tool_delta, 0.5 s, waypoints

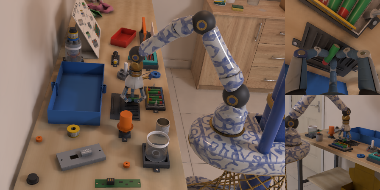R 41 966 1382, -1 100 -1, 5 0 -100, 20, tips 0 -20 132, 14 10 131, -13 10 131. Base. Camera 994, 5 56 83, 100 -9 0

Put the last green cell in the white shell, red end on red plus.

R580454459500500500485t500503498i499498499m501497499 B500500500
